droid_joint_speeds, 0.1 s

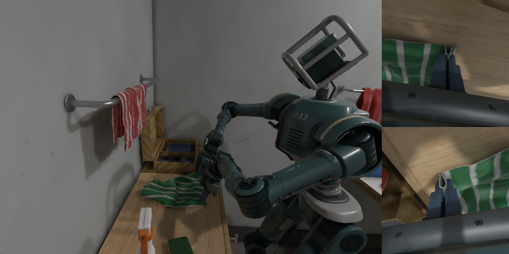R joints 77 49 -102 117 52 -71 82, 440 -189 30, 33 -2 -94, 9 100 0, 3. L joints 67 14 -94 100 46 -84 89, 437 -11 11, 35 -1 -94, 0 100 -1, 2. Torso joints 392. Base. Camera 513 781 585, -2 -95 -30, -100 1 3

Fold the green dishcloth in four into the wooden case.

[0.09, 0.03, 0.06, 0.12, 0.03, -0.09, -0.06, 1.00, 0.12, 0.00, 0.10, 0.00, 0.17, -0.09, -0.19, 1.00, 0.001, 0.000, 0.000, 0.00]
